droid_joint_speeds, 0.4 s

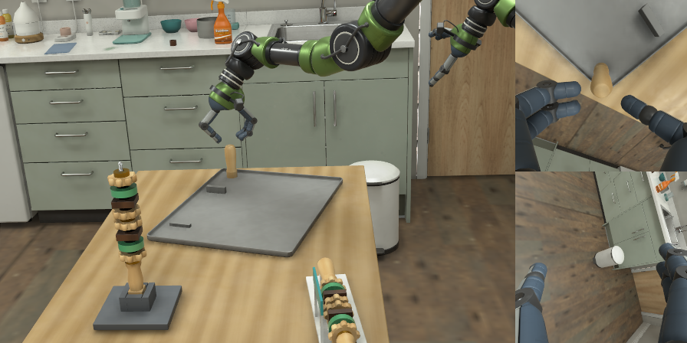R joints 6 -15 135 19 -97 30, 496 -231 240, 83 -12 -54, 38 -58 72, 126, tips 0 -75 146, 12 74 147, -12 74 147. L joints 4 38 50 -38 -73 -108, 708 328 101, 0 0 -100, 34 94 0, 42, tips 0 30 130, 12 -29 131, -12 -29 131. Torso joints 753. Base. Camera -695 1393 675, 72 -59 -35, -65 -76 -6

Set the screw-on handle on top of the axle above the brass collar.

[0.00, 0.00, 0.00, 0.00, 0.00, 0.00, 0.00, 0.000, 0.000, 0.000, 0.000, 0.000, 0.000, 0.000, 0.000, 0.000, 0.00, 0.11, -0.46, -0.08, 0.27, 0.23, 0.69, 0.000, -0.005, 0.000, 0.000, 0.005, 0.000, 0.000, 0.005, 0.000, 0.000, 0.000, 0.000, 0.000]
